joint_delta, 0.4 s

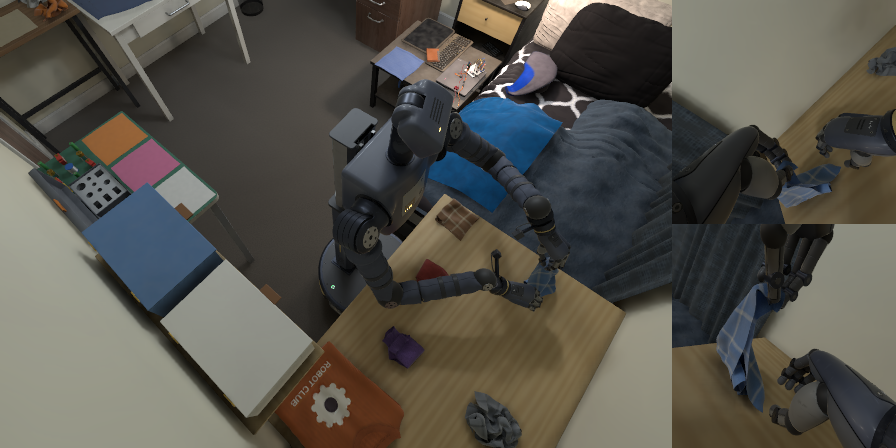R joints 25 4 -45 87 -8 -44 39, 599 77 50, 38 27 -89, 86 26 44, 30, tips 15 24 124, 21 69 126, 4 69 126, -13 70 121, -28 72 109. L joints 34 34 -34 115 28 -76 30, 573 156 168, 20 -5 -98, -94 25 -21, 0, tips 17 -46 121, 20 -59 125, 5 -58 125, -12 -53 122, -28 -55 109. Torso joints 721. Base. Camera 301 -566 1310, -29 33 -90, 79 62 -3

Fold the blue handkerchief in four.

R472451500418350591607499t500501500i500500500r500501500l500500500 L501499500500501499500500t502478488i500518493m500508496r500500500l500500500 T499 B500500500
